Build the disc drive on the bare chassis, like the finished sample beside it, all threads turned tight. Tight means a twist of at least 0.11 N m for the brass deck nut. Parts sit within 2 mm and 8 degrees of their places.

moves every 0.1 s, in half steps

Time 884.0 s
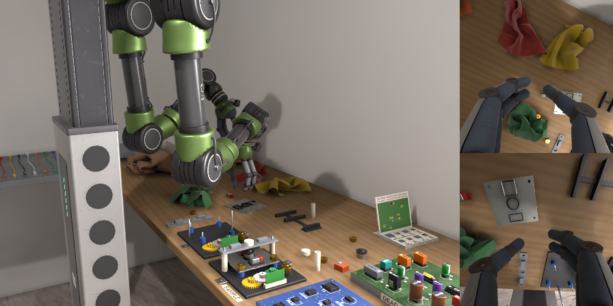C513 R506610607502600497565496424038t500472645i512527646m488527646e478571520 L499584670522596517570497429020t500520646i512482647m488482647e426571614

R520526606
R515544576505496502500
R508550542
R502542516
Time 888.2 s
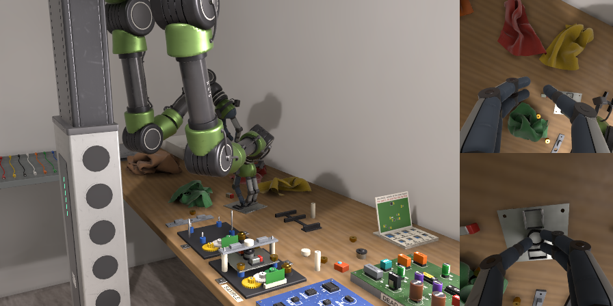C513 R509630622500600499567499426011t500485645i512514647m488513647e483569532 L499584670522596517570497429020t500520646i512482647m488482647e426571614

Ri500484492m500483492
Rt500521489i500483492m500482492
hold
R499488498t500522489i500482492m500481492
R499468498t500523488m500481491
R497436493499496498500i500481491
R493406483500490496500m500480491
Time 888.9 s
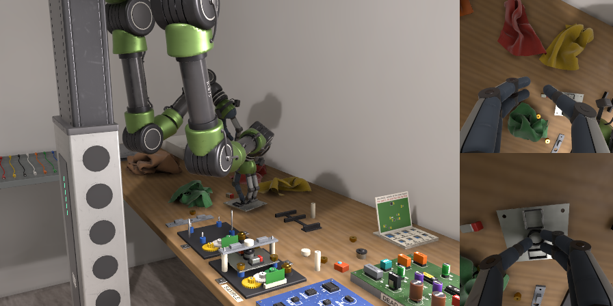C513 R509626622501600499567499426011t500485645i512514647m488513647e483569531 L499584670522596517570497429020t500520646i512482647m488482647e426571614

R483398462502478493500t500524487
R470412435502464488500
R457436407504448483500
R448456389505436481500
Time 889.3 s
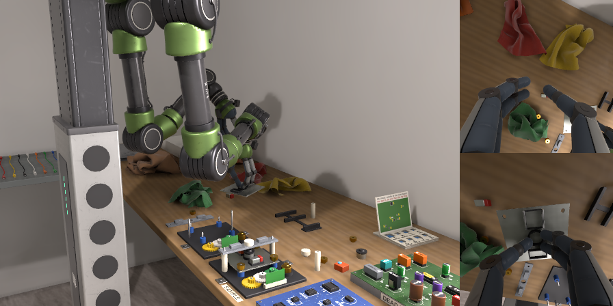C513 R505611614507600502579496439011t500486645i512515647m488513647e480570525 L499584670522596517570497429020t500520646i512482647m488482647e426571614

R443472376509428479500
R440484371511424479500
R441492368513424480500
R442498370514424481500
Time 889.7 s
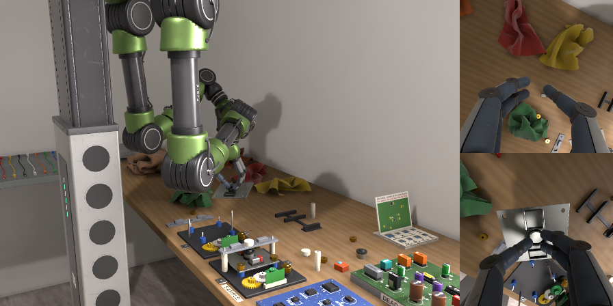C513 R497607594516598513596488475011t500486645i512515647m488513647e471571505 L499584670522596517570497429020t500520646i512482647m488482647e426571614

R444500374516426485500
R445504378516428487500
R447508381517430489500
R450512384518432491500
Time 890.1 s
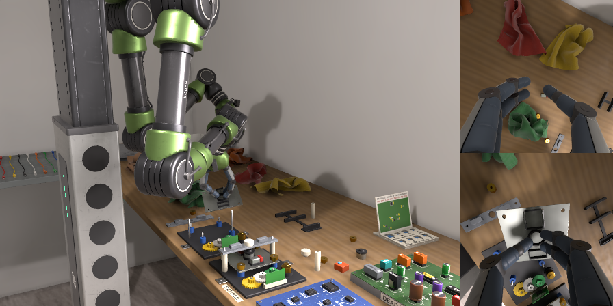C513 R488608573515594529597480515011t500486645i512515647m488513647e460566483 L499584669522596517570497429020t500520646i512482647m488482647e426571614

R456524399517442493500
R466538425513456495500
R478540455507474497500
R487528479
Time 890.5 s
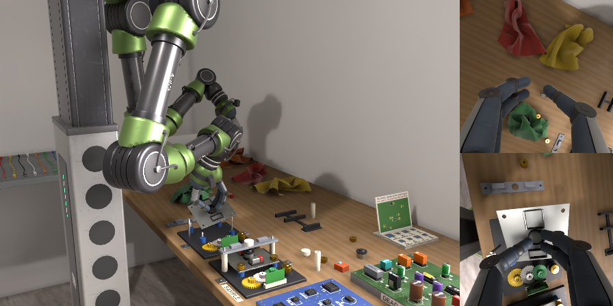C513 R482613560508591540589475539011t500486645i512515647m488513647e449559470 L499584669522596517570497429020t500520646i512482647m488482647e426571614

hold
hold
hold
hold
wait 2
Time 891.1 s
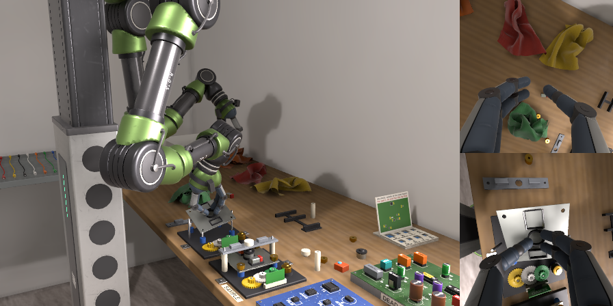C513 R482615559507591541588475540011t500486645i512515647m488513647e449558470 L499584669522596517570497429020t500520646i512482647m488482647e426571614

R500500500
R501500502
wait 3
R497498499
R497492499e500492500 L499492498e500492500
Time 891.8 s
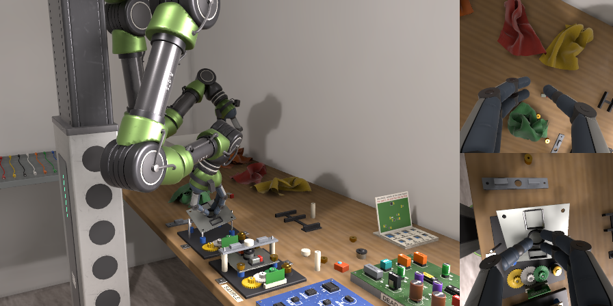C513 R482615559507591540588475540011t500486645i512515647m488513647e449558470 L499584669522596517570497429020t500520646i512482647m488482647e426571614

R497478499e500480500 L499478498e500480500
R499462498e498464501 L497462499e500464500
R499448498e498454501 L498448501e501452502
R499434498e498448501 L498434501e504446505
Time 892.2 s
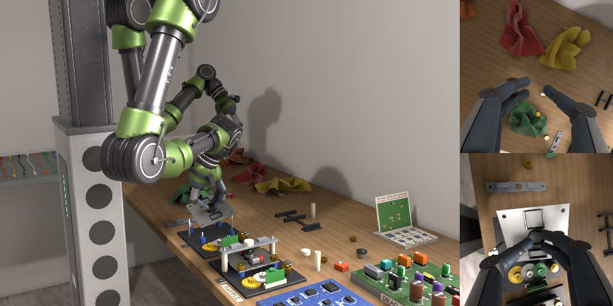C513 R482610559507591541588475540011t500486645i512515647m488513647e449554470 L499579669522596517570497429020t500520646i512482647m488482647e426567614

R498436501e500446500 L499436498e504446505
R498440501e500446500 L499440498e501446502
R498444501e500446500 L499446498e500446500
R500446500e498446501 L497446499e500446500
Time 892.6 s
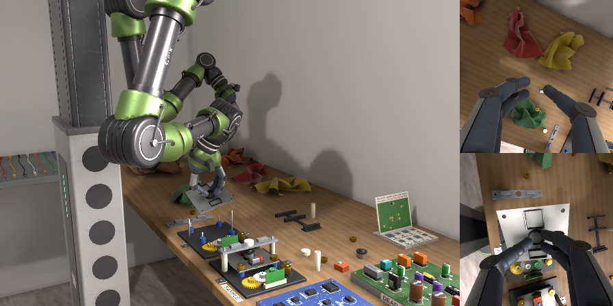C513 R482600559507591540588475540011t500486645i512515647m488513647e449545470 L499569669522596517570497429020t500520646i512482647m488482647e426558614

R499446498e498446501 L497446499e500446500
R499444498e498446501 L497444499e500446500
R497444499e498446501 L497444499e500446500
R497446499e500446500 L497446499e500446500
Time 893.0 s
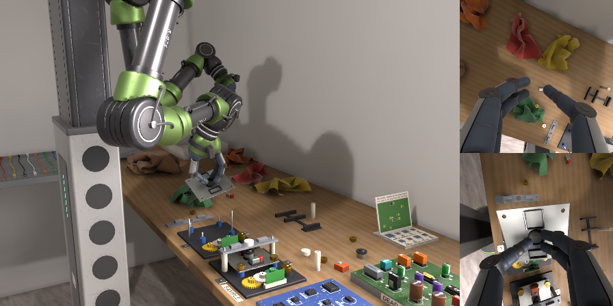C513 R482591559507591541588475540011t500486645i512515647m488513647e449536470 L499560669522596517570497429020t500520646i512482647m488482647e426549614

R497448499e500446500 L500448500e500446500
R499452498e498446501 L500452500e499446498
R500460500e498446501 L499460498e496446495
R500474500e499462503 L497474499e496462495
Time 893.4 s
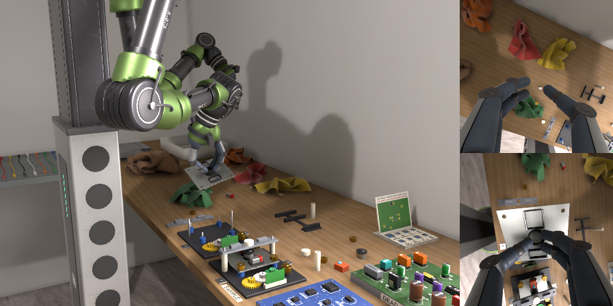C513 R482583559507591541588475540011t500486645i512515647m488513647e449527470 L499552669522596517570497429020t500520646i512482647m488482647e426540614

hold
R497494499
hold
hold
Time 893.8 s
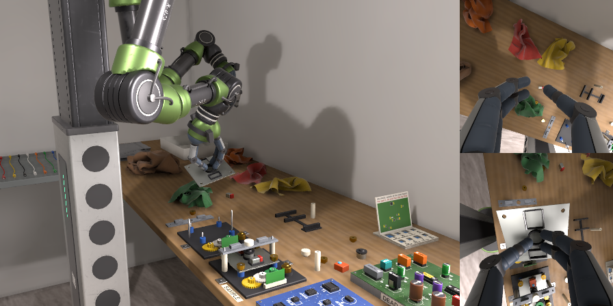C513 R482581559508591541588475540011t500486645i512515647m488513647e449524470 L499551669522596517570497429020t500520646i512482647m488482647e426537614

hold
R499508496494498502500
R500520496488498503500
R501550497482500503500
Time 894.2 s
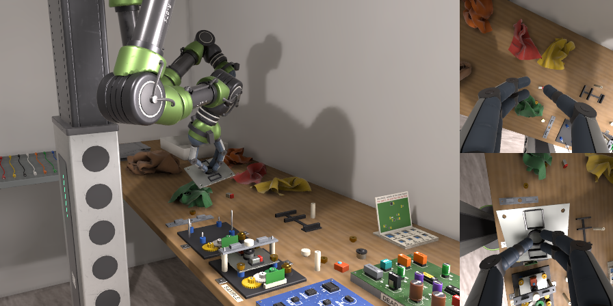C513 R482583559506593537588477542011t500486645i512515647m488513647e450525471 L499550669522596517570497429020t500520646i512482647m488482647e426537614

R500578500478500504500
R500596500474500504500
R501600502470500505500
R499596503468500506500
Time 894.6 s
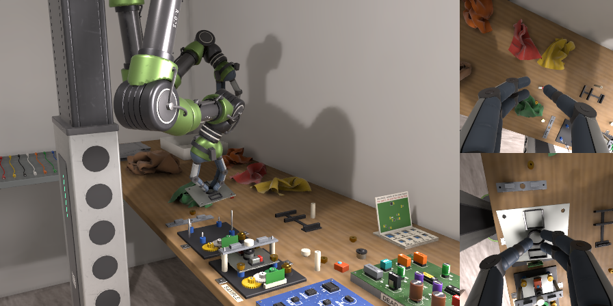C513 R482599559504597522589486544011t500486645i512515647m488513647e456529477 L499550669522596517570497429020t500520646i512482647m488482647e426537614

R499592503468500506500
R499586503468500506500
R498580501472500505500
R498564501480500504500
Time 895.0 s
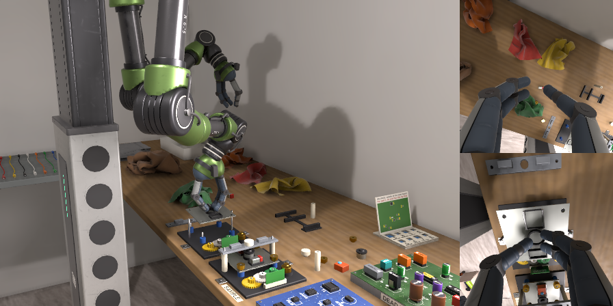C513 R482613559501600505589497546011t500486645i512515647m488513647e463534487 L499550670522596517570497429020t500520646i512482647m488482647e426537614

R497546499488500503500
R499528498
R499514498
hold
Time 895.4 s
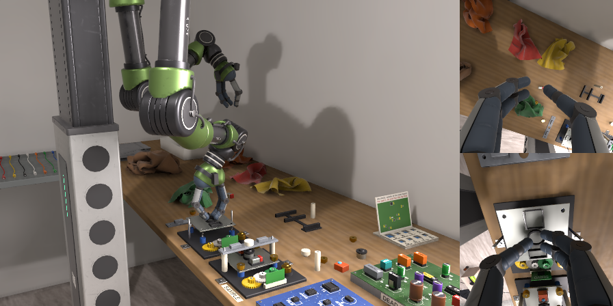C513 R482618559500600501589499546011t500486645i512515647m488513647e465535491 L499550670522596517570497429020t500520646i512482647m488482647e426537614

R498500501500500500500
L499498498
hold
hold
hold
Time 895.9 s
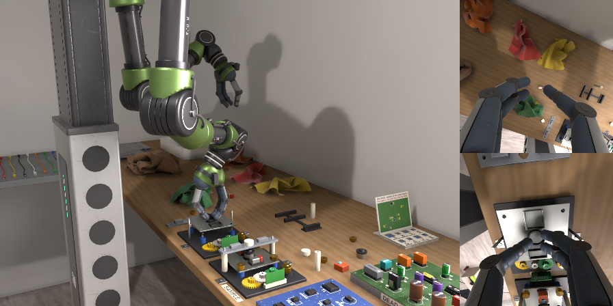C513 R482619559500600501589500546011t500486645i512515647m488513647e465535491 L499550670522596517570497429020t500520646i512482647m488482647e426537614

R499502498498500494500
R499504498496500491500
hold
R497504499
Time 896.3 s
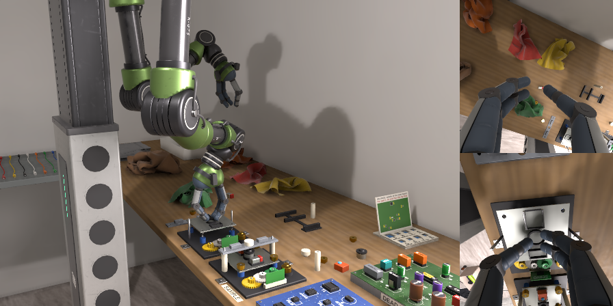C513 R482619559504600500589497546011t500486645i512515647m488513647e466535491 L499550669522596517570497429020t500520646i512482647m488482647e426537614

R499506498
R499508498
R499510498
R497510499
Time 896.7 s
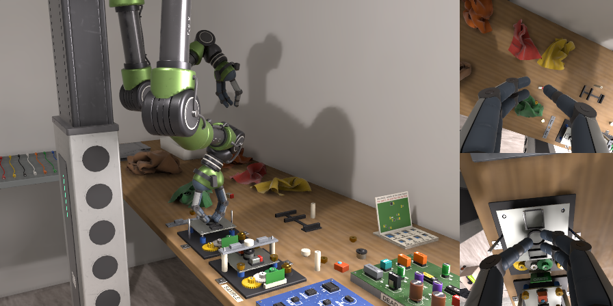C513 R482621559504600499589497546011t500486645i512515647m488513647e466535492 L499550670522596517570497429020t500520646i512482647m488482647e426537614

hold
hold
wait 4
R499498496
hold
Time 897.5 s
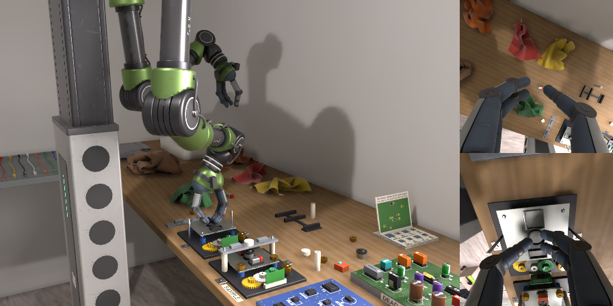C513 R482622559504600499589497546011t500486645i512515647m488513647e466535492 L499550670522596517570497429020t500520646i512482647m488482647e426537614

hold
R497504499
R497510499
R497514499
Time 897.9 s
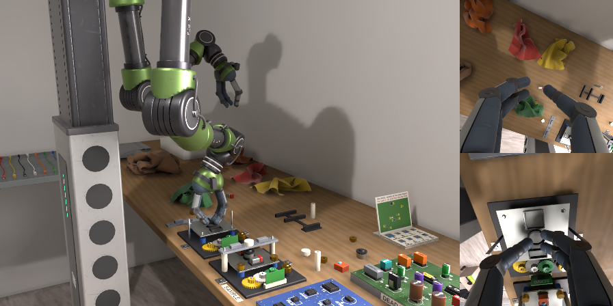C513 R482623559504600499589497546011t500486645i512515647m488513647e466535492 L499550669522596517570497429020t500520646i512482647m488482647e426537614

R499516498t500523488m500479490
Rt500516492i500486493m500486493
Rt500501498i500499497m500500497
Rt500491500i500507499m500509499
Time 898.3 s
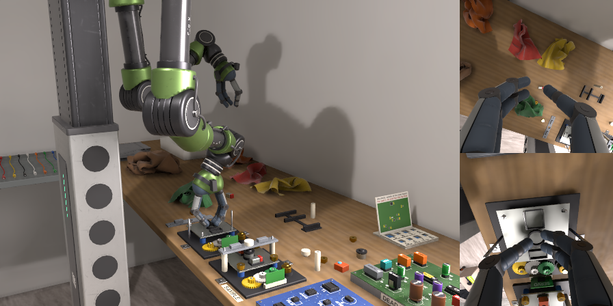C513 R482624559504600499589497546012t500486644i512516646m488514646e466535492 L499550669522596517570497429020t500520646i512482647m488482647e426537614

R499506498t500489501i500509500m500511500
Rt500487502
Rt500490502i500504501m500505501
Rt500497501m500501500
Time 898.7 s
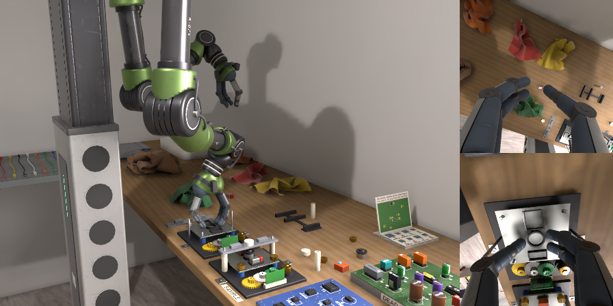C513 R482624559504600499589497546033t500474645i512524647m488524647e466536493 L499550670522596517570497429020t500520646i512482647m488482647e426537614

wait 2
R497498499
R497496499
Rt500500501
R500498500t500504500i500495500m500496500
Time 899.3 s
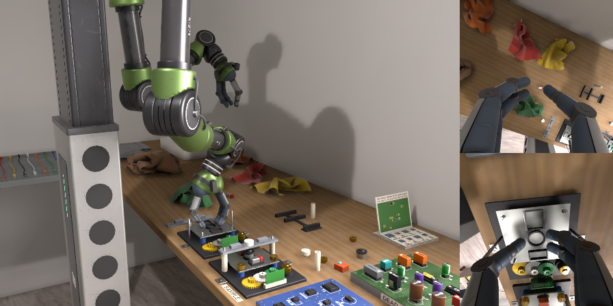C513 R482624559504600499589497546032t500474646i512524647m488523646e466535492 L499550670522596517570497429020t500520646i512482647m488482647e426537614

Rt500506500
Rt500506500i500495500m500496501
Rt500506500i500495500m500496500
Rt500501500i500495500m500495500
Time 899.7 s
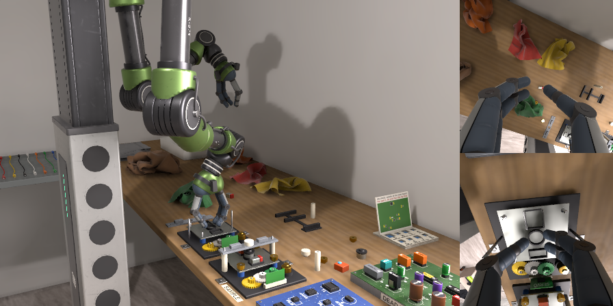C513 R482624559504600499589497546021t500480646i512518647m488519647e466536493 L499550670522596517570497429020t500520646i512482647m488482647e426537614

Ri500495500m500494500
Ri500494500m500495500
Ri500498500m500495500
Ri500500499m500494500
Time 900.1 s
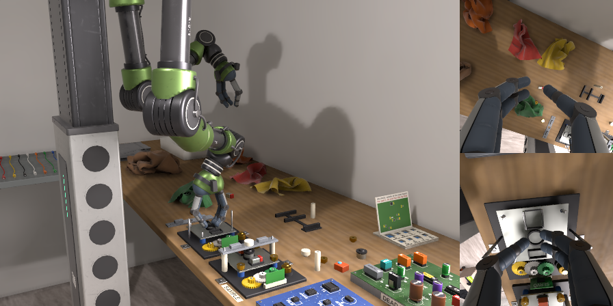C513 R482624559504600500589497546016t500480646i512514647m488513647e466536493 L499550670522596517570497429020t500520646i512482647m488482647e426537614

Ri500500499m500495500
Rt500504499i500496499m500498499
Rt500507497i500494498m500496497
Rt500508497i500494498m500495497
Ri500495499
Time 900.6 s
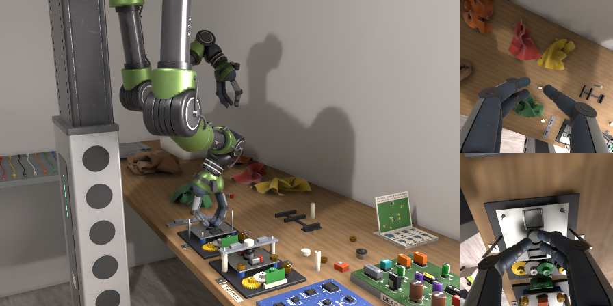C513 R482624559504600499589497546008t500485644i512509645m488512646e466536493 L499550670522596517570497429020t500520646i512482647m488482647e426537614

R497498499t500502500i500499500m500496499
Rt500501500i500498500m500498499
Rt500498503i500500502m500500502
Rt500500502i500499502m500498502
Rt500501501i500498501
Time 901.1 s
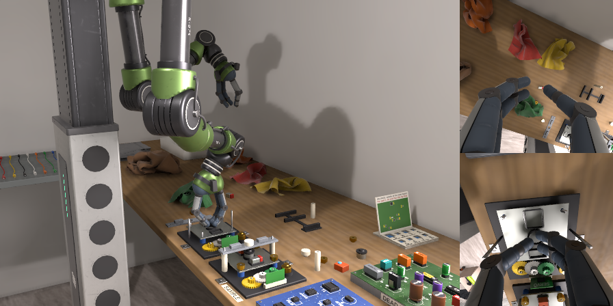C513 R482624559504600499589497546003t500487645i512507646m488508647e466535493 L499550670522596517570497429020t500520646i512482647m488482647e426537614

Rt500504500i500497500m500496500
Ri500497500
Rt500504500
Rt500504501
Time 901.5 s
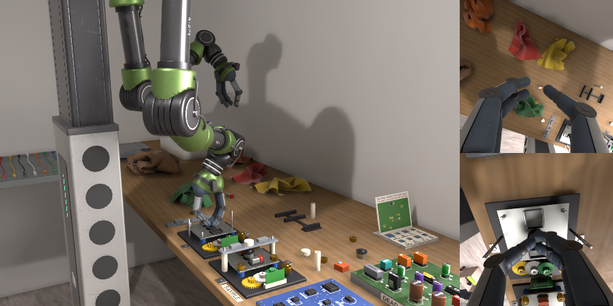C513 R482624559504600499589497546000t500491645i512504647m488504647e466535493 L499550670522596517570497429020t500520646i512482647m488482647e426537614

Rt500504500
Rt500506497i500494497m500494497
Rt500513492i500489494m500489494
Rt500521486i500482490m500482490
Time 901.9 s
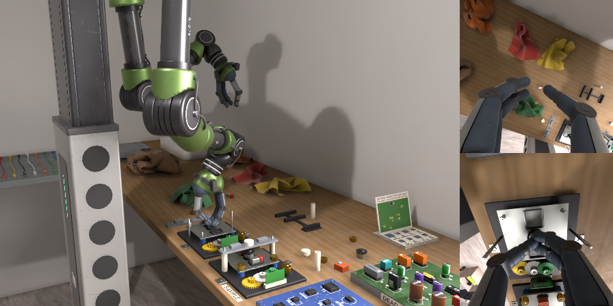C513 R482624559504600499589497546000t500495644i512502646m488502645e466535493 L499550670522596517570497429020t500520646i512482647m488482647e426537614

Rt500517490i500487493m500487493
Rt500502497i500501498m500501498
Rt500484502i500517501m500517501
Rt500478503i500521502m500521502
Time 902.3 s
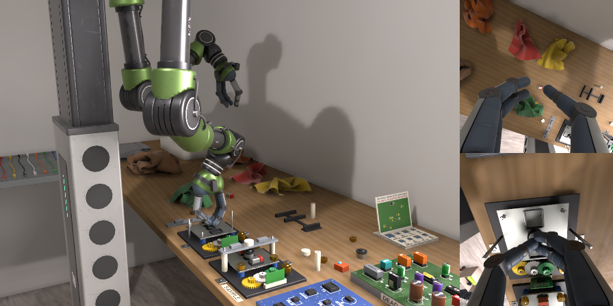C513 R482624559504600499589497546001t500490643i512508645m488508645e466535493 L499550670522596517570497429020t500520646i512482647m488482647e426537614

Rt500481503i500519502m500519502
Ri500511501m500511501
Rt500497501
hold
hold
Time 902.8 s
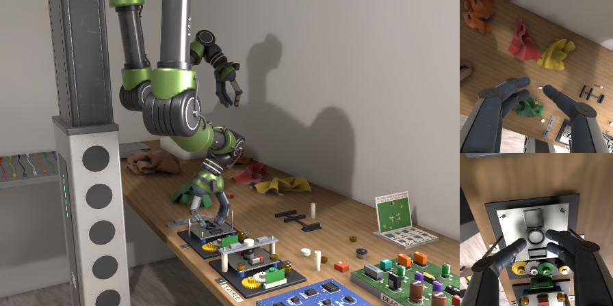C513 R482624559504600499589497546030t500476646i512523646m488523646e466535493 L499550670522596517570497429020t500520646i512482647m488482647e426537614

hold
R503478497502496499500
R513456495507490497500t500501500
R546440491519472488500t500505499i500497500m500497500
R582440485529454480500t500501500i500499500m500499500
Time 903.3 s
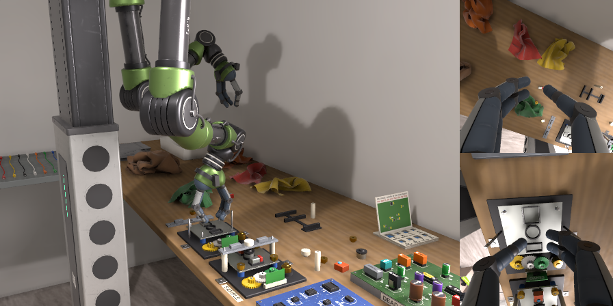C513 R485618559506600504586493551029t500477646i512523646m488523646e465535490 L499550670522596517570497429020t500520646i512482647m488482647e426537614

R616450478524434473500i500499500m500499500
R636464474512424470500
R649478474496416469500
R654486476485414474500
